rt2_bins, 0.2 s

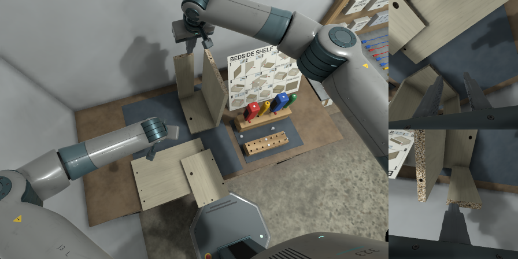R 822 25 1215, 31 1 -95, 0 100 1, 0. L 593 201 1035, 31 -15 -94, 42 91 0, 45. Base. Camera 292 183 1810, 33 -11 -94, -31 -95 0

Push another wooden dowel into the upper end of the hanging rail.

0 129 128 121 128 130 128 255 128 128 128 128 128 128 166 128 128 128
